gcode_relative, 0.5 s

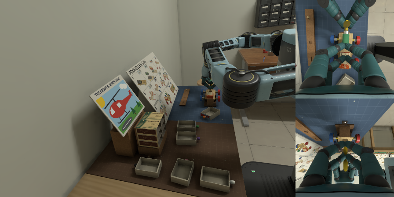R 413 -131 91, -2 74 -67, -100 -3 0, 0, tips 19 -5 131, 19 7 132, -19 9 130, -19 -4 130. L 414 -49 99, 0 -42 -91, -100 -1 0, 0, tips 17 5 130, 19 -5 130, -19 -3 130, -19 7 130. Base. Camera 407 847 450, 35 -84 -41, -94 -32 -14

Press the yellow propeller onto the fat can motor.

T1 G91 G1 X-0.1 Y-7.1 Z0.4 A0.0 B0.0 C0.0 S0.1
T1 M100 (thumb) 0.0 -1.8 -0.2
T1 M100 (index) 0.0 1.2 -0.3
T2 G91 G1 X0.0 Y7.3 Z0.1
T2 M100 (thumb) 0.0 7.5 4.9
T2 M100 (index) 0.0 -11.6 8.6
T2 M100 (middle) 0.0 -10.3 9.0
T2 M100 (ring) 0.0 11.1 8.1
